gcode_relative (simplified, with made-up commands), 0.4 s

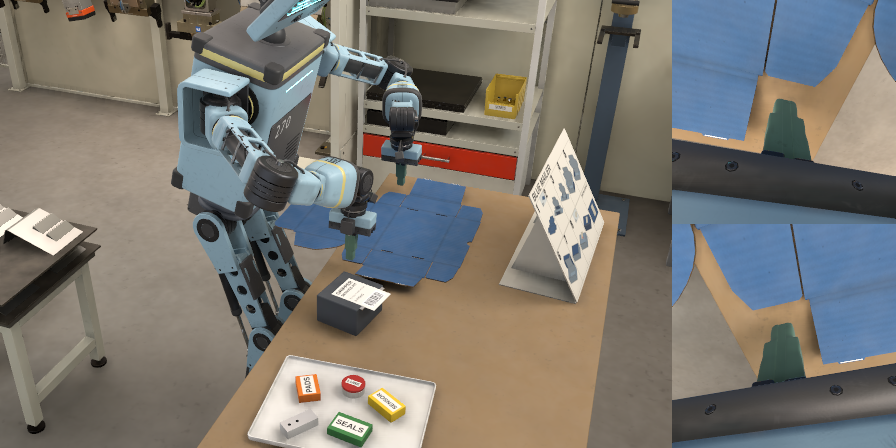R 364 -221 37, -1 -9 -100, 100 0 -1, 0. L 359 219 36, 1 9 -100, -100 -2 -1, 0. Base. Camera 961 -1820 1148, -32 80 -51, 93 37 0

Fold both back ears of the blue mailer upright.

T1 G91 G1 X-0.8 Y14.7 Z-21.5 A-0.6 B0.0 C0.1 S0.4
T2 G91 G1 X-0.4 Y-14.9 Z-21.5 A0.5 B0.1 C0.0 S0.0
